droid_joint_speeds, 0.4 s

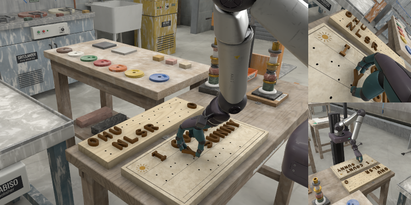R joints -45 58 -36 128 158 38 -130, 454 75 58, 0 0 -100, 100 8 0, 40, tips 15 17 124, 24 72 125, 6 72 125, -10 43 56, -22 42 50. Torso joints 765. Base. Camera -52 713 601, 66 -62 -43, -68 -73 1

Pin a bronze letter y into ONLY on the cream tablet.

[0.00, 0.10, 0.02, -0.03, 0.05, 0.05, 0.00, 0.74, 0.000, 0.000, 0.000, 0.000, 0.000, 0.000, 0.000, 0.000, 0.000, 0.000, 0.000, 0.000, 0.000, 0.000, 0.000, 0.000, 0.000, 0.000, 0.000]
